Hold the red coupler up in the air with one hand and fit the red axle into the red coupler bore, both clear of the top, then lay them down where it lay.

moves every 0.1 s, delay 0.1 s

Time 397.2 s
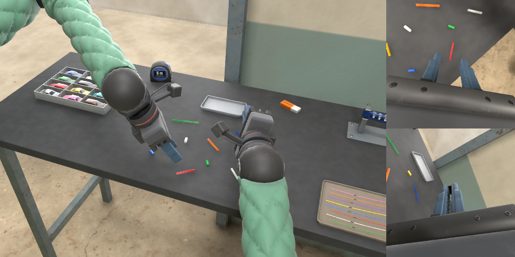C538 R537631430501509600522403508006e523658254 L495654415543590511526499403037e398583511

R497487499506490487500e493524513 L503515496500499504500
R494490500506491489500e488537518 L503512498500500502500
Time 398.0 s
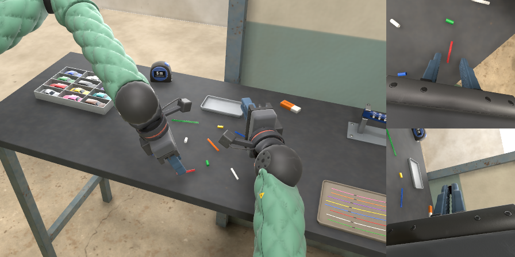C538 R535626430483500599500400500006e520666259 L497661414538592510527500404037e404586509

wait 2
R499498500 L499498498
hold
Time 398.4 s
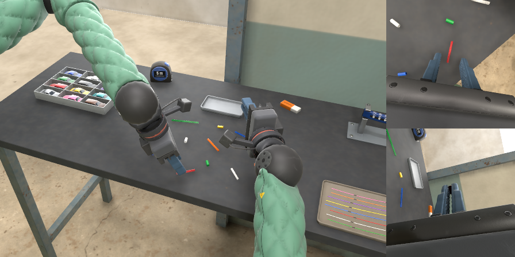C538 R535626430484500599501400500006e520666259 L497661414538592510527500404037e404586509

hold
L499498499
hold
L500499499500500500493
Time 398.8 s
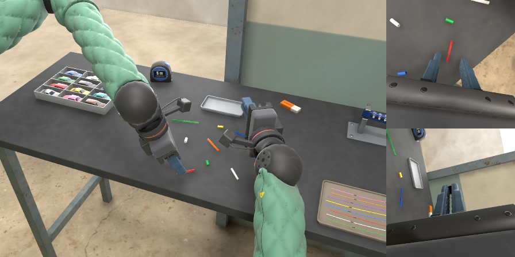C538 R535626430484500599501400500006e520666260 L496661414538592510527500404037e404586509

L500501500
R499499500 L501502501500501500487
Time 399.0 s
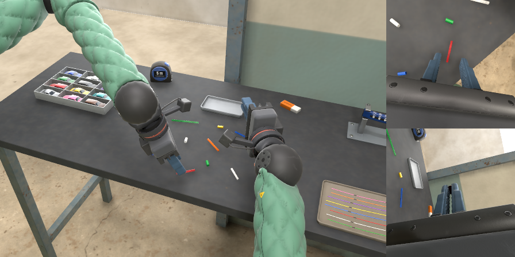C538 R535626430484500599501400500006e520666259 L497661414538592510527500404037e405586509

L501503501
L501504501500501500494e503502499
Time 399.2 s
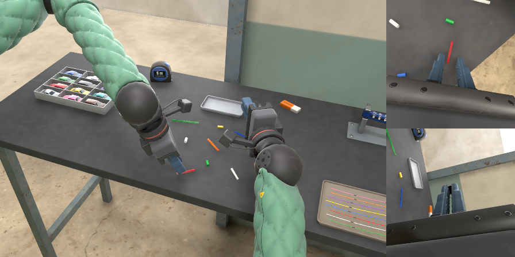C538 R535626431484500599501400500006e520666260 L497662414538592510526500403024e404587509

L501504501
L501503501500500500497
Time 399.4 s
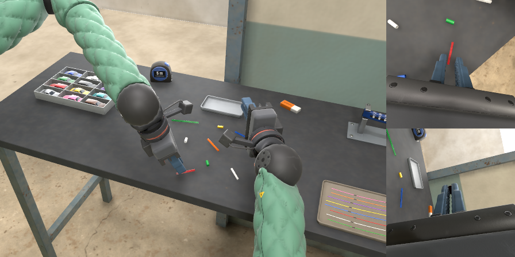C538 R535626431484500599501400500006e520666260 L497664415538592510525500403018e404587509

L500504500
R499498499 L500504500
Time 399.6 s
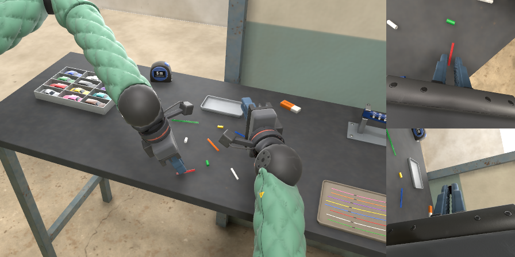C538 R535626431484500599501400500006e520666260 L497665415537592510525500403015e404587509

L501504499
L501504499
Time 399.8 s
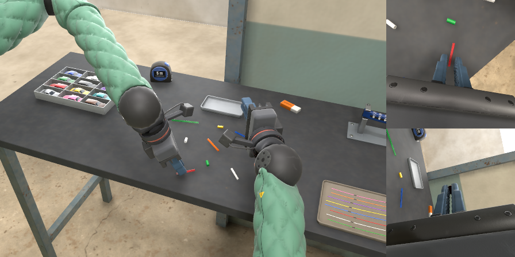C538 R535626431484500599501400500006e520666260 L498666415537592510525500403015e405588509

L500503499
L499502499
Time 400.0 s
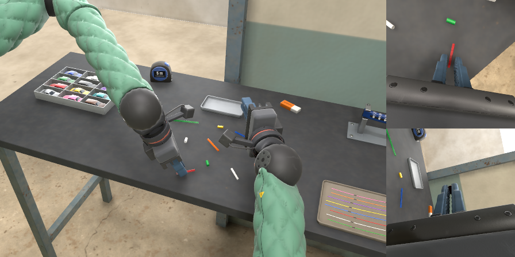C538 R535626431484500599501400500006e520666260 L498667415538592510525500403015e405588509

L499501499
L499502499
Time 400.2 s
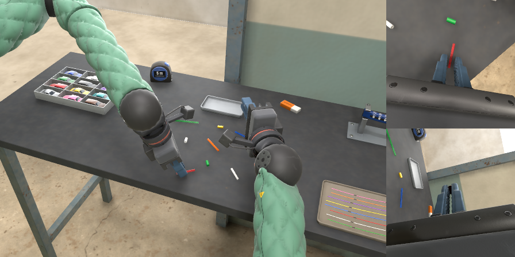C538 R535626431484500599501400500006e520666260 L498667415538592510525500403015e405589509

L499502499
L499499499
hold
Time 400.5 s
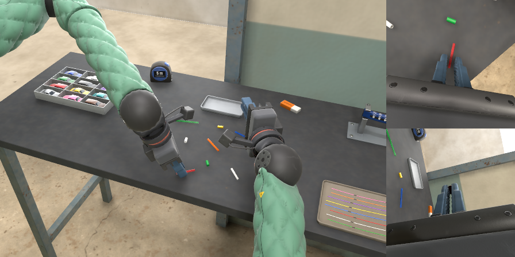C538 R535626431484500599500400500006e520666260 L498668415538592510525500403015e405589509

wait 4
L500499499500500500485
hold
hold
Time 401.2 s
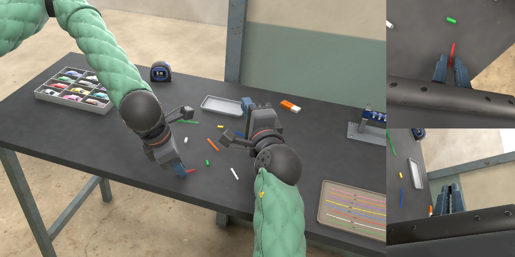C538 R535626431484500599501400500006e520666260 L498668415538592510525500403015e405589509

hold
L499498499
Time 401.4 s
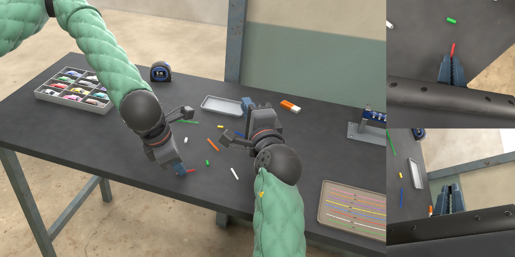C538 R535626431484500599500400500006e520666260 L498668415538592510525500403003e405589509

L499489499501501500500
L500477500501502500500
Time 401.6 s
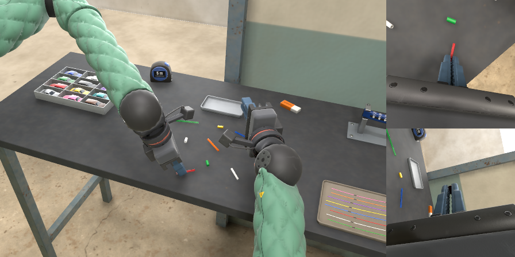C538 R535626431484500599501400500006e520666260 L498667415537592510525500403003e405589509

L503464503500507500500
L505455507500512500500
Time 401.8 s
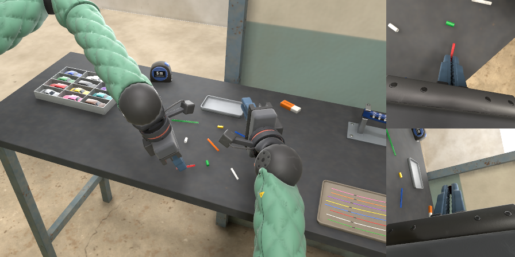C538 R535626431484500599501400500006e520666260 L498662416538592509523500403003e404587509

L508452512500515500500e481484504
L513452515500516500500e483485503
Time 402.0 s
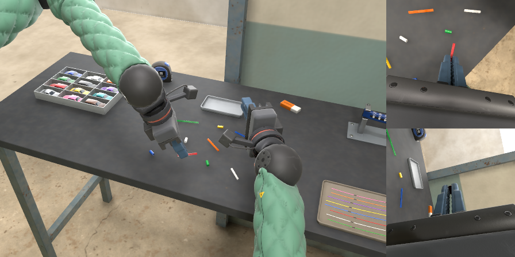C538 R535626431484500599500400500006e520666260 L499652418538592505513500401003e400583510

L518455520500516500500
L521459523500516500500
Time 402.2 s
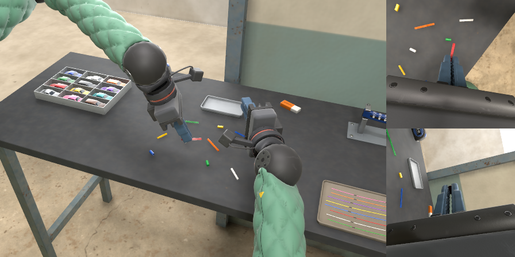C538 R535626431484500599500400500006e520666260 L502645420539592502504500400003e396580511

L525465523500516500500
L530468523500516500500
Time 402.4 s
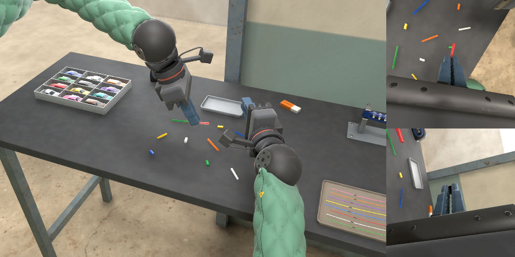C538 R535626431484500599501400500006e520666260 L507635426538592496489500401003e393578512

L531476518500513500500e512499496
L527485512500509499500e516499494
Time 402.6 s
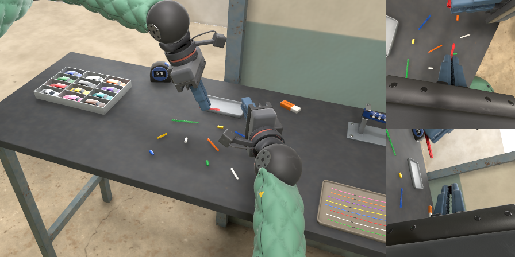C538 R535626431484500599501400500006e520666260 L514628431537592491478500402003e393578512

R499498498 L523491506501505499500
L517495501
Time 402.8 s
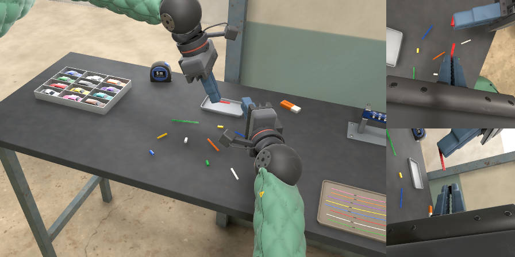C538 R535626431484500599501400500006e520666260 L520626434537592489473500404003e395577511

L512497498
L507498498
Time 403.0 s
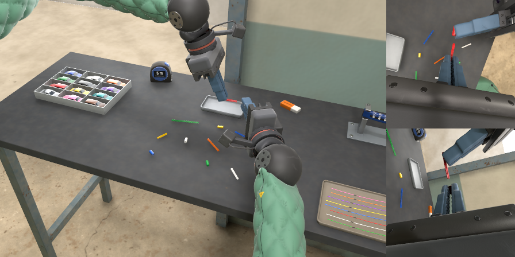C538 R535626431484500599501400500006e520666260 L523626434537592490472500404003e397577510

L504498498
R499498499
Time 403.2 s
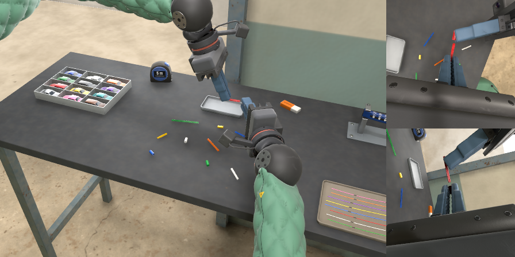C538 R535626431484500599501400500006e520666260 L525626434537592490472500404003e399577509

hold
hold
hold
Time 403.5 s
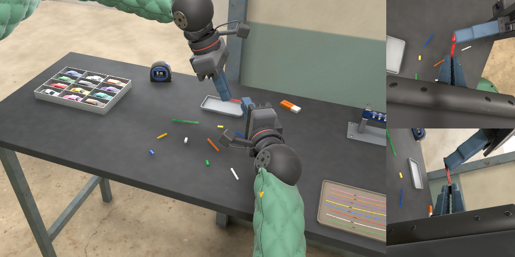C538 R535626431484500599500400500006e520666260 L525625434537592490472501404003e399577509

L500500499
L501500499
L502499499
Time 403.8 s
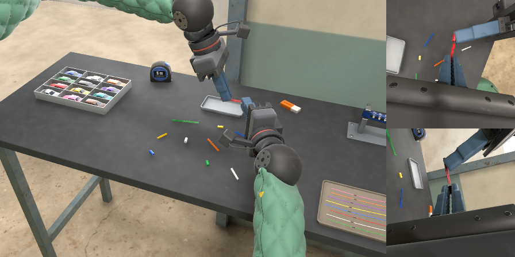C538 R535626431484500599500400500006e520666260 L525626434537592490472501404003e399577509

L503498498
L503498498
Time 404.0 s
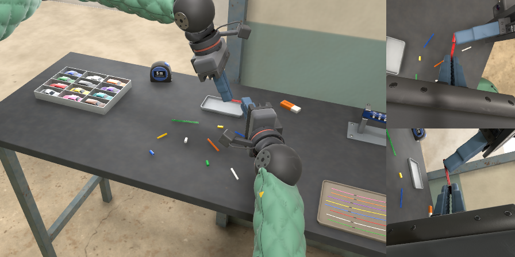C538 R535626431484500599501400500006e520666260 L526626434537592490472501404003e400577509

L503498498
L504499497
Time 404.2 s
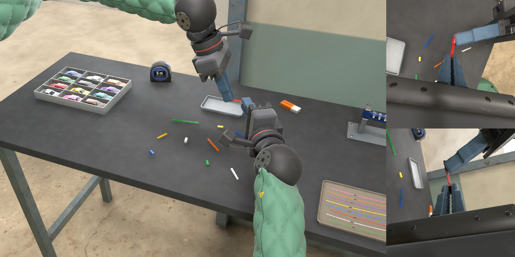C538 R535626431484500599500400500006e520666259 L526626433537592490472501404003e400577509

L505499497
L506498497
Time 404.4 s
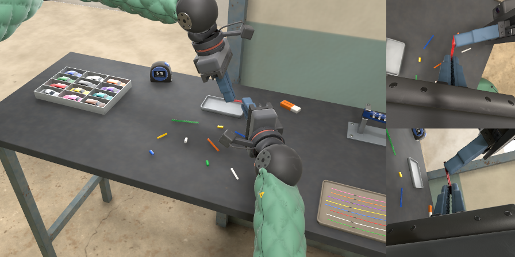C538 R536626431484500599501400500006e520666259 L527626433537592490472501404003e401577508

L506498497
L506498496
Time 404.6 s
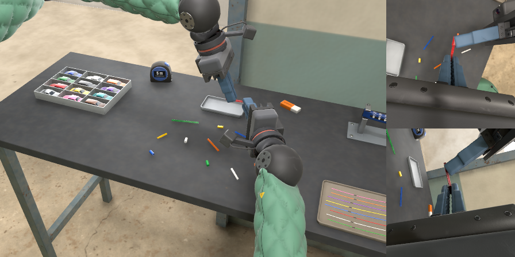C538 R536626430485500599501400500006e520666259 L528626433536593490472500404003e402577508

L506499496
hold
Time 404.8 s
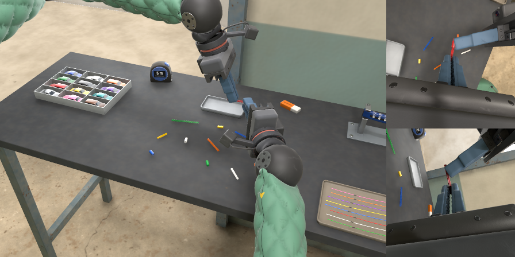C538 R536626430485500599501400500006e520666259 L529626433536593490472501404003e403577508

hold
L501498498
L499498499
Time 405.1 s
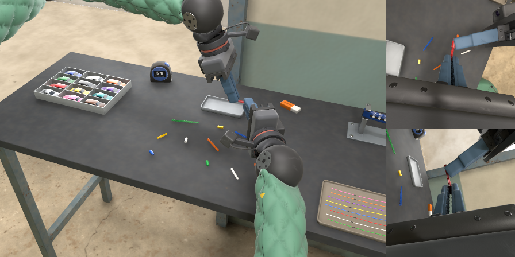C538 R537626430485500599501400500006e520665259 L529626433536593490472501404003e403577507

L498498499
L497499499
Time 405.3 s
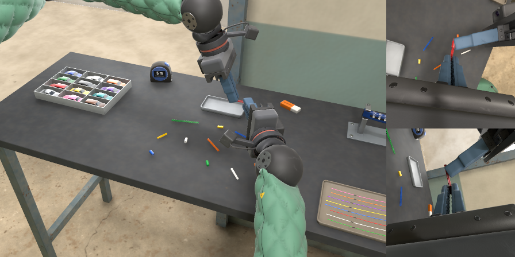C538 R536626430485500599500400500006e520665259 L529626433536593490472501404003e403577508

L497499499
L497498499
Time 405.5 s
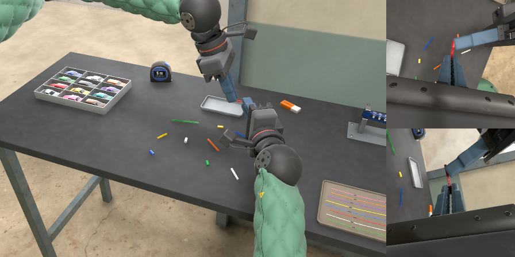C538 R536626430484500599500400500006e520666259 L528626433537592490472501404003e402577508

R499498499 L498498499
hold
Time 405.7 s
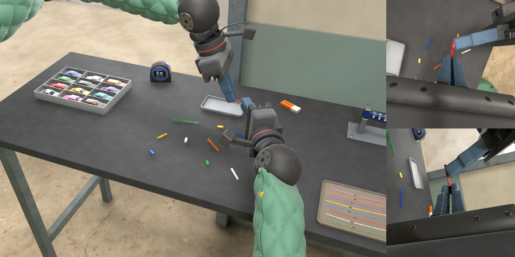C538 R535626431484500599500400500006e520666260 L528626433537592490472501404003e402577508

hold
R500498499500500500520
hold
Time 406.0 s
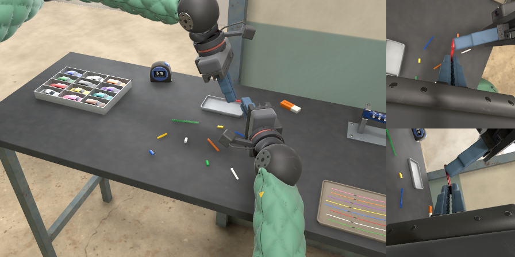C538 R535626431483500599500400500006e520666260 L528626433537592490472501404003e402577508

hold
hold
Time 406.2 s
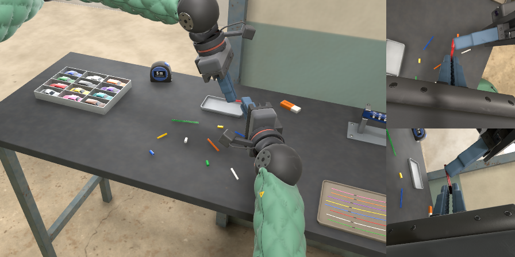C538 R535626431483500599500400500019e520666260 L528626433537592490472501404003e402577508

R499498495
R501498488
